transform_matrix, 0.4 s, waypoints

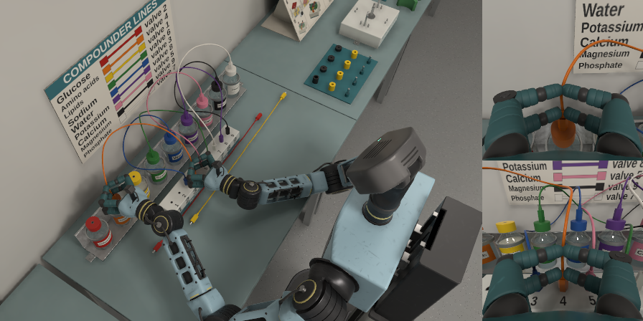R 613 -8 106, 100 0 -4, 0 -100 -1, 0, tips 19 -6 108, 19 7 108, -19 8 108, -19 -9 109. L 729 222 186, 100 0 -6, 0 -100 -3, 0, tips 19 6 109, 19 -7 109, -19 -8 109, -19 9 109. Base. Camera 74 569 1281, 29 -48 -83, -85 -53 1
right matrix: 0.038 0.000 0.999 0.613 -0.014 -1.000 0.001 -0.008 0.999 -0.014 -0.038 0.106; gripper: 0.000; thumb: 0.019 -0.006 0.108; index: 0.019 0.007 0.108; middle: -0.019 0.008 0.108; ring: -0.019 -0.009 0.109
left matrix: 0.060 0.000 0.998 0.729 -0.034 -0.999 0.002 0.222 0.998 -0.034 -0.060 0.186; gripper: 0.000; thumb: 0.019 0.006 0.109; index: 0.019 -0.007 0.109; middle: -0.019 -0.008 0.109; ring: -0.019 0.009 0.109
base: 0.000 0.000 0.000

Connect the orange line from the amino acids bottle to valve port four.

right matrix: 0.032 -0.001 0.999 0.613 -0.014 -1.000 0.000 -0.008 0.999 -0.014 -0.032 0.108; thumb: 0.019 -0.001 0.104; index: 0.019 -0.001 0.102; middle: -0.019 -0.001 0.102; ring: -0.019 0.001 0.102
left matrix: 0.055 0.002 0.998 0.730 -0.034 -0.999 0.004 0.222 0.998 -0.034 -0.055 0.188; thumb: 0.019 0.001 0.106; index: 0.019 0.001 0.103; middle: -0.019 0.000 0.103; ring: -0.019 0.000 0.103
